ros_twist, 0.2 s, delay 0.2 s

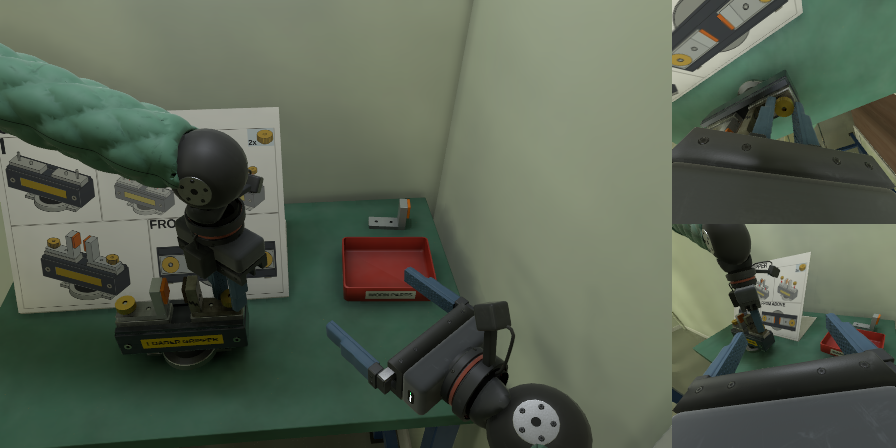R 551 -247 1076, 66 75 -7, 75 -66 4, 110. L 607 -46 992, 0 0 -100, -46 -89 0, 25. Camera 160 -253 1539, 74 10 -66, 15 -99 2

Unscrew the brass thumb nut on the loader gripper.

right_twist: {linear: {x: 0.000, y: 0.000, z: 0.000}, angular: {x: 0.00, y: 0.00, z: 0.00}}
right_gripper: {position: 0.110}
left_twist: {linear: {x: 0.000, y: 0.000, z: 0.000}, angular: {x: 0.00, y: -0.02, z: 2.06}}
left_gripper: {position: 0.000}
